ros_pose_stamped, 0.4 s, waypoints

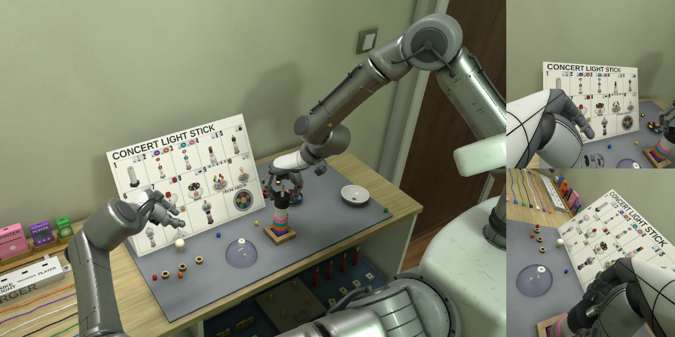R 606 0 158, 0 0 -100, 81 58 0, 37, tips 14 22 134, 26 76 135, 7 76 135, -11 46 60. L 608 323 245, -11 -69 -71, -99 16 0, 13, tips 15 -30 134, 16 -71 135, 7 -47 80, -11 -43 71. Base. Camera -137 686 986, 64 -50 -59, -60 -80 3
right_pose: {position: {x: 0.6060, y: 0.0003, z: 0.1579}, orientation: {x: 0.457, y: 0.889, z: -0.001, w: 0.000}}
right_gripper: {position: 0.0372}
right_thumb: {thumb_x: 0.0139, thumb_y: 0.0223, thumb_z: 0.1339}
right_index: {index_x: 0.0257, index_y: 0.0755, index_z: 0.1352}
right_middle: {middle_x: 0.0069, middle_y: 0.0758, middle_z: 0.1354}
right_ring: {ring_x: -0.0107, ring_y: 0.0463, ring_z: 0.0602}
left_pose: {position: {x: 0.6084, y: 0.3227, z: 0.2455}, orientation: {x: 0.599, y: -0.705, z: 0.247, w: 0.290}}
left_gripper: {position: 0.0131}
left_thumb: {thumb_x: 0.0152, thumb_y: -0.0299, thumb_z: 0.1338}
left_index: {index_x: 0.0163, index_y: -0.0715, index_z: 0.1352}
left_middle: {middle_x: 0.0068, middle_y: -0.0469, middle_z: 0.0799}
left_ring: {ring_x: -0.0107, ring_y: -0.0433, ring_z: 0.0715}
base: {forward: 0.0000, left: 0.0000, turn_left: 0.000}

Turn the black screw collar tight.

right_pose: {position: {x: 0.6059, y: 0.0010, z: 0.1579}, orientation: {x: 0.442, y: 0.897, z: 0.002, w: 0.000}}
right_gripper: {position: 0.0417}
right_thumb: {thumb_x: 0.0138, thumb_y: 0.0195, thumb_z: 0.1340}
right_index: {index_x: 0.0257, index_y: 0.0786, index_z: 0.1354}
right_middle: {middle_x: 0.0068, middle_y: 0.0788, middle_z: 0.1355}
right_ring: {ring_x: -0.0106, ring_y: 0.0455, ring_z: 0.0608}
left_pose: {position: {x: 0.6085, y: 0.3225, z: 0.2456}, orientation: {x: 0.599, y: -0.704, z: 0.246, w: 0.290}}
left_gripper: {position: 0.0126}
left_thumb: {thumb_x: 0.0151, thumb_y: -0.0295, thumb_z: 0.1338}
left_index: {index_x: 0.0163, index_y: -0.0708, index_z: 0.1351}
left_middle: {middle_x: 0.0066, middle_y: -0.0471, middle_z: 0.0799}
left_ring: {ring_x: -0.0106, ring_y: -0.0433, ring_z: 0.0711}
